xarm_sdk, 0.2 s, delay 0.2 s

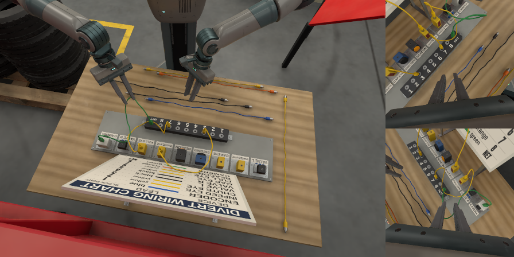R 659 -188 1046, 26 19 -95, 60 -80 0, 24. L 613 55 992, 21 -24 -95, -79 -61 -2, 24. Base. Camera 1110 38 1773, -40 3 -92, 2 100 2
right.set_servo_cartesian([658.9, -188.4, 1045.6, 179.7, -18.9, 36.7])
right.set_gripper_position(159)
left.set_servo_cartesian([613.4, 55.3, 992.0, -179.0, -18.6, -52.6])
left.set_gripper_position(161)
base.move(0.0, 0.0, 0.0)

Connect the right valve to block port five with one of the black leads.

right.set_servo_cartesian([555.5, -240.5, 1016.8, 179.8, 5.1, 53.1])
left.set_servo_cartesian([586.1, 116.5, 977.2, -179.8, 5.3, -71.7])
base.move(0.1, 0.1, 0.0)
